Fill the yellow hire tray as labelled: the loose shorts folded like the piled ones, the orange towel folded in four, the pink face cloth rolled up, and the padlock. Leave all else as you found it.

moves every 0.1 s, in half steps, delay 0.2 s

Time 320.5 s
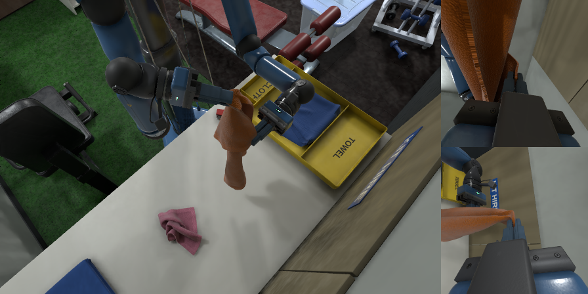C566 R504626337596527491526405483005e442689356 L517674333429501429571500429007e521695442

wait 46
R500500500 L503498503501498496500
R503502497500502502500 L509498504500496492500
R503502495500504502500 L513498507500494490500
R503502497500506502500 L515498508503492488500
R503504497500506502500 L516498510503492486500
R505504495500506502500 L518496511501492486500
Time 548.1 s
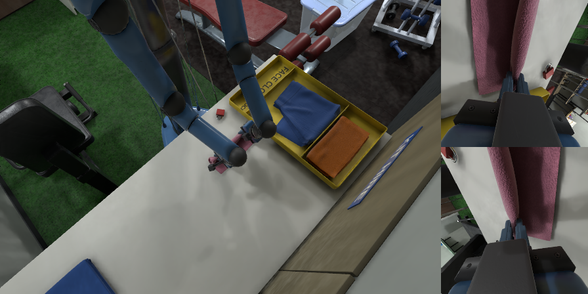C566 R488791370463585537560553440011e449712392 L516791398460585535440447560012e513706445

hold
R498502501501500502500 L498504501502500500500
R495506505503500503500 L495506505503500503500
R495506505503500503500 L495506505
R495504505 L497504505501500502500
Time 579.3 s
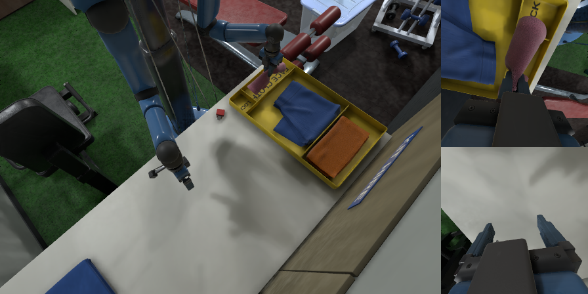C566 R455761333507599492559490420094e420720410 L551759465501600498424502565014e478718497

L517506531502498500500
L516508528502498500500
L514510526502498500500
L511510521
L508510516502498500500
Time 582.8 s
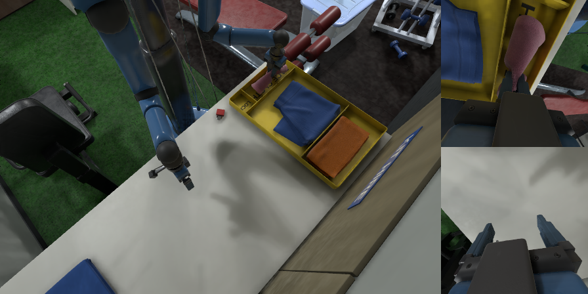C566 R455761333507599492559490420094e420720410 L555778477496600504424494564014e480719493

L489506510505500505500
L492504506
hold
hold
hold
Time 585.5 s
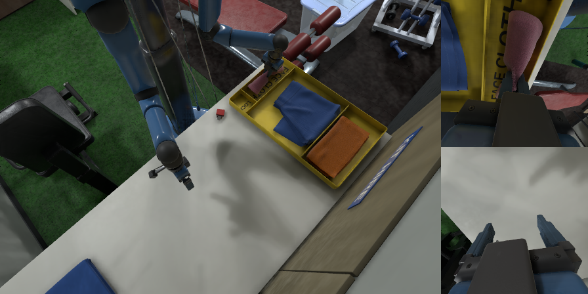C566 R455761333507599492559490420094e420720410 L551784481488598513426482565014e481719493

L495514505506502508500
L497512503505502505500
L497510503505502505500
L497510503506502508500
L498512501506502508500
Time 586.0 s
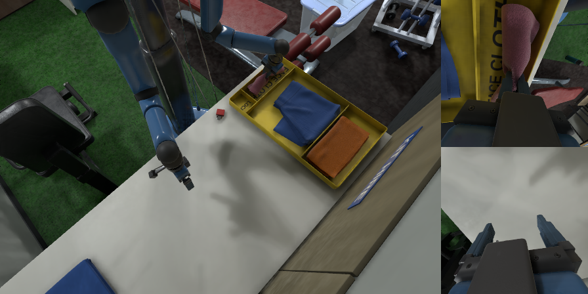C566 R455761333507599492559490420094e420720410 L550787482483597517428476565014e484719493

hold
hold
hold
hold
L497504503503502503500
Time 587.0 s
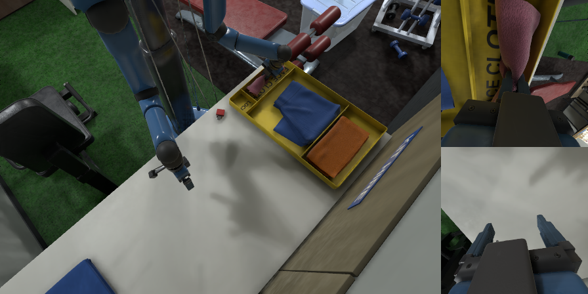C566 R455761333507599492559490420094e420720410 L549790483475594525433465565014e489720491

L498508501506502508500
L498506501506502508500
L498506501507502506500
L498508501505502505500
L498506501503502505500
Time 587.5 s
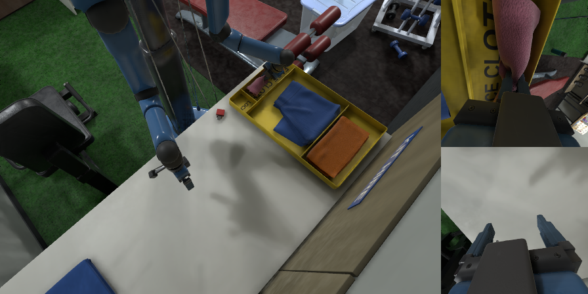C566 R455761333507599492559490420094e420720410 L549792483470590531436457564014e493720490

hold
hold
L500502500500500500510
L500500500500500500512
L500500498
L503500497500500502507
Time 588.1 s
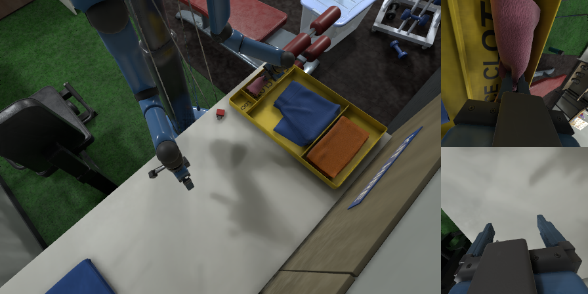C566 R455761333507599492559490420094e420720410 L549793484469589533437455563017e494720490

L505498497498500500500
L505498495497500497505
L506498493497500497500
L508496492495500497503
L508496492495500497500
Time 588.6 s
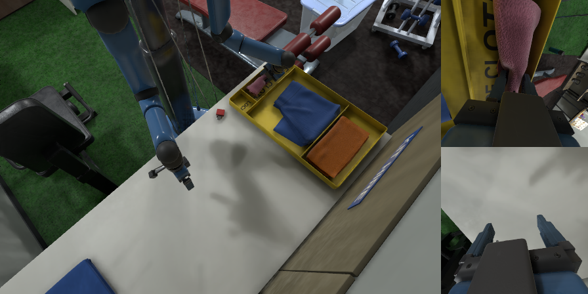C566 R455761333507599492559490420094e420720410 L550792483469590532437456564035e494720490

L508496494497500497503
L508496492495500495500
L509496490494500492503
L508496492492500492500
L508496492492500492500
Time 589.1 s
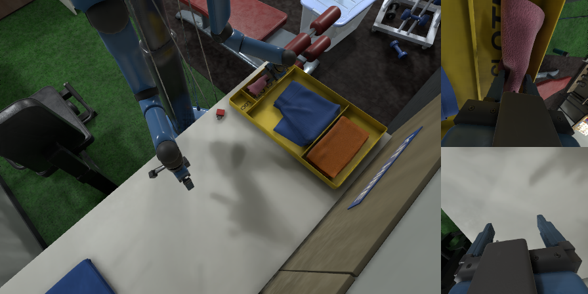C566 R455761333507599492559490420094e420720410 L552791480473592528435461566044e494720490

L508498492494500492500
L508498492493500494500
L508498492493500494500
L508498494494500492500
L508500494494500492500
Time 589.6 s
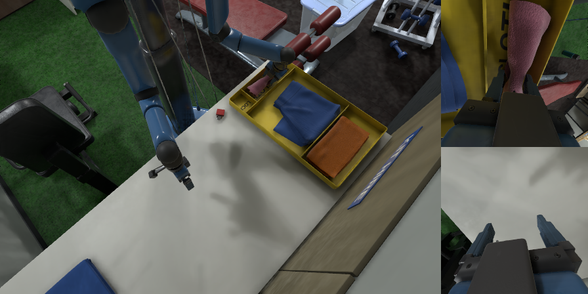C566 R455761333507599492559490420094e420720410 L554790478479596521433471568044e492720491

L506500493493500494500
hold
hold
hold
L500500502499500498511
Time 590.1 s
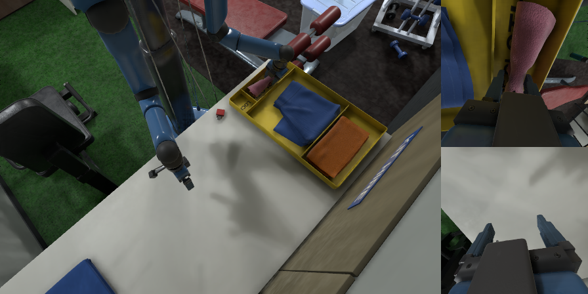C566 R455761333507599492559490420094e420720410 L556790477484597516432477569044e490720491

L497500503497500497517
L495500505497500497500
L495500505497500497500
L497500503497500497500
L497500503497500497500
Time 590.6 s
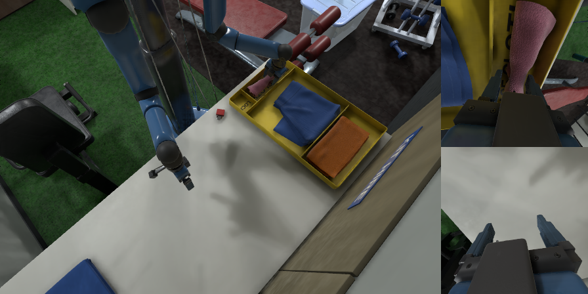C566 R455761334507599492559490420094e420720410 L555790478486598514431481570061e487720492

hold
hold
hold
L500480498499500498500
L503462497497500497500
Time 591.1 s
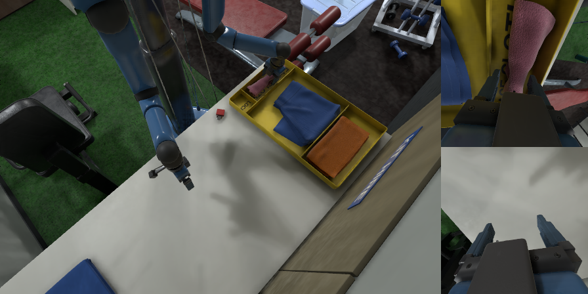C566 R455761333507599492559490420094e420720410 L554790478487598513431482570061e486720492

L501458496497500497500
L499462496497500497500
L499464496497500497500
L497468495497498497500
L494470492497496497500
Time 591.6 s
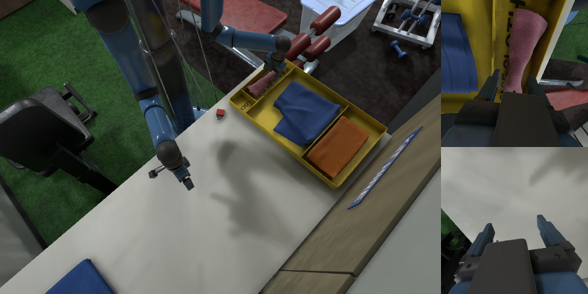C566 R455761333507599492559490420094e420720410 L555779477491599509430487571061e483719493

L489472487499492496500
L478474480499490496500
L469474474497492497500
L463476466497492497500
L457480463497490497500
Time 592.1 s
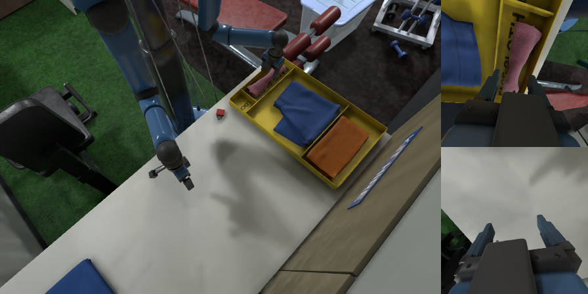C566 R455761333507599492559490420094e420720410 L550772472494600506426491566061e479718495

L452482460497490497500
L452484460497492497500
L469490476
L490496491
hold
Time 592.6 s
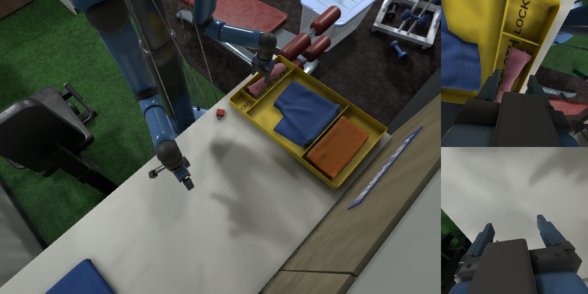C566 R455761333507599492559490420094e420720410 L539767463497600504421495561061e474717503

hold
L475502484500494500500
L450502467499488498500
L441502461499486498500
L441502461498486500500
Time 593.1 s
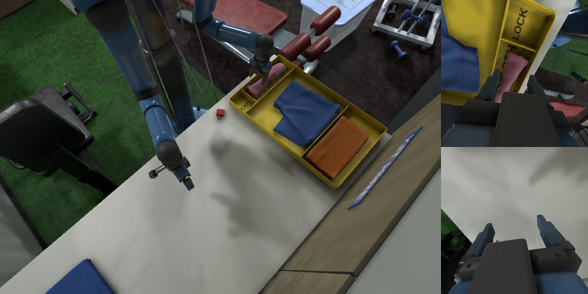C566 R455761333507599492559490420094e420720410 L534768459497600504418495557061e473716507

L445504462498486500500
L449506463498486500500
L449508465498486500500
L450508467498486500500
L452508470498486500500
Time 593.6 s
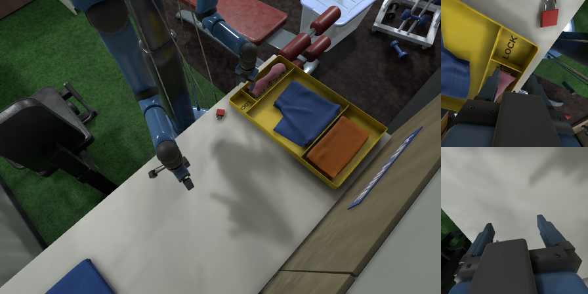C566 R455761333507599492559490420094e420720410 L519769449498600502411497546061e479715516

L456508471498486500500
L457510473498488500500
L459514476498490500500
L461518476500490500500
L461520476500490500500
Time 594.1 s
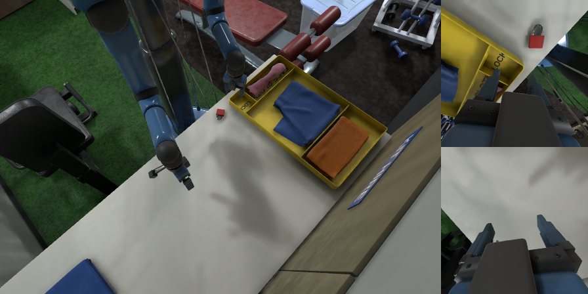C566 R455761333507599492559490420094e420720410 L505773441500600501406499534061e487715518

L462522477498490500500
L464524479498490501500
L465528481498488501500
L467530482500488500500
L469532484500490500500
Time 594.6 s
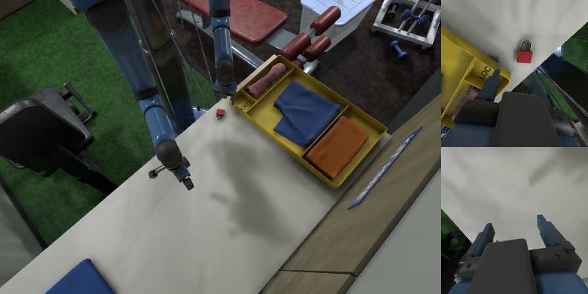C566 R455761333507599492559490420094e420720410 L495780435500600500403500524061e494717515

L473530485498492500500
L483518492
L494506499500498500500
hold
hold
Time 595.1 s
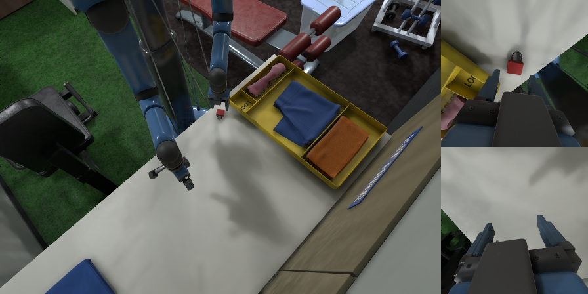C566 R455761333507599492559490420094e420720410 L491785432500600500402500519061e496717511

L500518498
L500538498
L500540498
L499534498500498500497
L499528498
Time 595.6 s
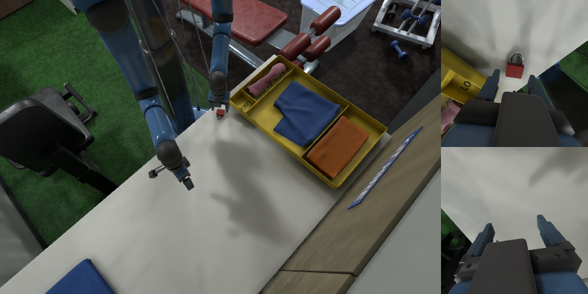C566 R455761333507599492559490420094e420720410 L491792432500600500402500518061e496718510

L500524500
L500516500
L500510500
hold
hold
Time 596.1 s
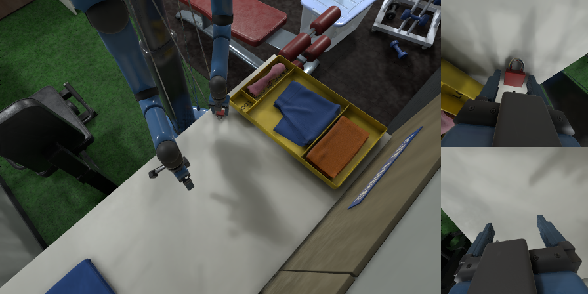C566 R455761333507599492559490420094e420720410 L490797432500600500402500518058e496718508

L500500500500500500488
hold
hold
hold
L500500500500500500486
hold
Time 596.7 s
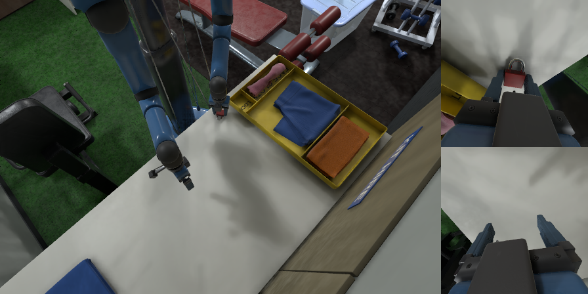C566 R455761333507599492559490420094e420720410 L490798432500600500402500518046e496718508

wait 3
L500500500500500500490
hold
hold
L500482500
L502464500500504500500
L503460503
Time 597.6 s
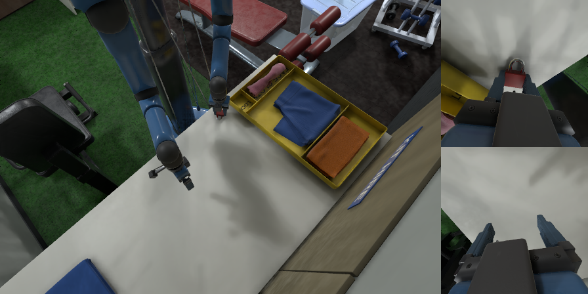C566 R455761333507599492559490420094e420720410 L490796432500600500402500518039e496718509

L503462503500504500500
L505466503500506500500
L507470504500506500500
L515472508500512500500
L526474512500518500500
